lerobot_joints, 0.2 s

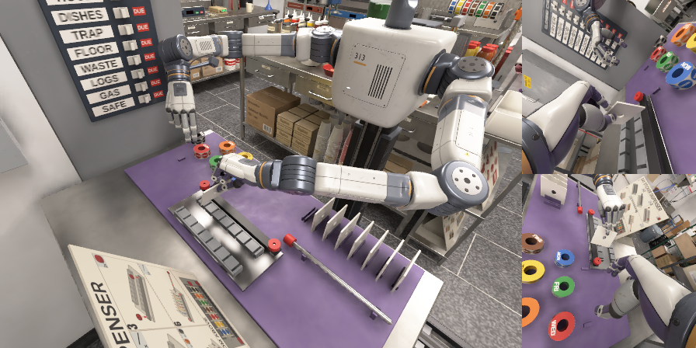R joints 81 58 -72 85 104 -68 -34, 603 -288 164, 0 0 -100, 53 85 0, 72, tips 15 3 124, 23 90 125, 7 90 126, -10 40 66, -21 39 60. L joints 66 22 -69 75 103 -31 -62, 665 -75 126, 42 -45 -79, -4 86 -51, 0, tips 15 -40 124, 16 -54 126, 7 -44 64, -10 -41 58, -22 -41 52. Torso joints 715. Base. Camera 930 323 568, -55 -53 -65, -71 70 4
{"right_j1.pos": 80.5, "right_j2.pos": 57.8, "right_j3.pos": -72.0, "right_j4.pos": 84.7, "right_j5.pos": 103.9, "right_j6.pos": -68.1, "right_j7.pos": -34.5, "right_grip.pos": 75, "right_thumb_x.pos": 14.6, "right_thumb_y.pos": 3.2, "right_thumb_z.pos": 124.1, "right_index_x.pos": 23.4, "right_index_y.pos": 90.1, "right_index_z.pos": 125.4, "right_middle_x.pos": 6.6, "right_middle_y.pos": 89.9, "right_middle_z.pos": 125.7, "right_ring_x.pos": -10.1, "right_ring_y.pos": 40.2, "right_ring_z.pos": 65.9, "right_little_x.pos": -21.1, "right_little_y.pos": 38.7, "right_little_z.pos": 59.9, "left_j1.pos": 66.1, "left_j2.pos": 21.6, "left_j3.pos": -68.6, "left_j4.pos": 75.3, "left_j5.pos": 103.3, "left_j6.pos": -31.1, "left_j7.pos": -61.6, "left_grip.pos": 0, "left_thumb_x.pos": 14.9, "left_thumb_y.pos": -39.5, "left_thumb_z.pos": 124.2, "left_index_x.pos": 16.3, "left_index_y.pos": -53.5, "left_index_z.pos": 125.6, "left_middle_x.pos": 6.7, "left_middle_y.pos": -43.9, "left_middle_z.pos": 64.1, "left_ring_x.pos": -9.8, "left_ring_y.pos": -40.7, "left_ring_z.pos": 57.5, "left_little_x.pos": -21.6, "left_little_y.pos": -40.9, "left_little_z.pos": 52.2, "t1.pos": 715.4, "forward.pos": 0.0, "left.pos": 0.0, "turn_left.pos": 0.0}

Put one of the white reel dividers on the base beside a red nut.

{"right_j1.pos": 80.5, "right_j2.pos": 57.8, "right_j3.pos": -72.0, "right_j4.pos": 84.7, "right_j5.pos": 104.0, "right_j6.pos": -68.1, "right_j7.pos": -34.5, "right_grip.pos": 74, "right_thumb_x.pos": 14.7, "right_thumb_y.pos": 3.3, "right_thumb_z.pos": 124.1, "right_index_x.pos": 23.4, "right_index_y.pos": 90.3, "right_index_z.pos": 125.4, "right_middle_x.pos": 6.6, "right_middle_y.pos": 90.1, "right_middle_z.pos": 125.7, "right_ring_x.pos": -10.2, "right_ring_y.pos": 40.6, "right_ring_z.pos": 64.9, "right_little_x.pos": -20.9, "right_little_y.pos": 38.6, "right_little_z.pos": 60.0, "left_j1.pos": 62.5, "left_j2.pos": 11.5, "left_j3.pos": -59.9, "left_j4.pos": 60.6, "left_j5.pos": 110.5, "left_j6.pos": -33.4, "left_j7.pos": -76.6, "left_grip.pos": 0, "left_thumb_x.pos": 16.5, "left_thumb_y.pos": -49.8, "left_thumb_z.pos": 120.6, "left_index_x.pos": 18.4, "left_index_y.pos": -43.1, "left_index_z.pos": 121.6, "left_middle_x.pos": 6.7, "left_middle_y.pos": -44.8, "left_middle_z.pos": 62.6, "left_ring_x.pos": -9.8, "left_ring_y.pos": -41.2, "left_ring_z.pos": 57.0, "left_little_x.pos": -21.5, "left_little_y.pos": -41.4, "left_little_z.pos": 51.1, "t1.pos": 715.4, "forward.pos": 0.0, "left.pos": 0.1, "turn_left.pos": 0.0}
